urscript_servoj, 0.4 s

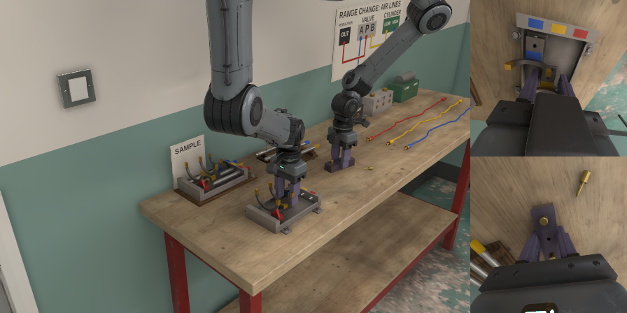R joints -10 48 -43 80 -30 -33 -3, 190 -375 24, -1 0 -100, -98 21 1, 36. L joints -3 7 -70 75 3 -67 -23, 146 -43 47, 1 0 -100, -100 0 -1, 42. Torso joints 772. Base. Camera -528 760 692, 67 -60 -44, -68 -73 -3
servoj([-0.1819, 0.8380, -0.7488, 1.4048, -0.5203, -0.5758, -0.0528]) # right
rq_move(158) # right
servoj([-0.0573, 0.1178, -1.2150, 1.3030, 0.0562, -1.1683, -0.4034]) # left
rq_move(141) # left
set_torso([0.772])
set_base([0.000, 0.000, 0.0000])

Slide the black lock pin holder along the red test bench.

servoj([-0.1247, 0.8225, -0.7290, 1.3814, -0.5895, -0.5868, -0.0404]) # right
rq_move(255) # right
servoj([-0.0783, 0.2114, -1.2221, 1.6167, 0.0641, -1.3879, -0.4019]) # left
set_base([0.000, 0.000, 0.0002])
